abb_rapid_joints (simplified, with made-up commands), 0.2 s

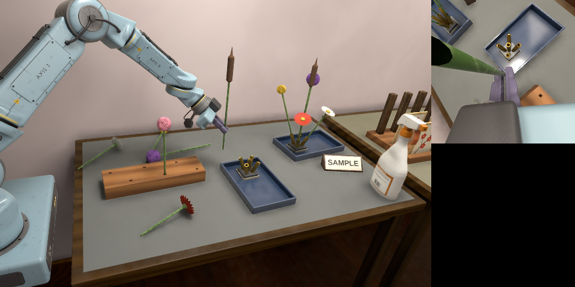R joints -40 47 -21 89 -66 36 96, 694 185 155, 64 -38 -66, -51 -86 1, 4. Torso joints 511. Base. Camera 330 -659 628, 32 80 -50, 94 -33 7
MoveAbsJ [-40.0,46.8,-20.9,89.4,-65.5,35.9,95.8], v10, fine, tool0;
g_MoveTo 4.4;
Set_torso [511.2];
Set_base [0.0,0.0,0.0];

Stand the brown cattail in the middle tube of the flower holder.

MoveAbsJ [-33.6,48.1,-18.5,84.1,-63.4,34.9,89.4], v300, fine, tool0;
g_MoveTo 5.7;
Set_base [0.0,-0.2,0.0];
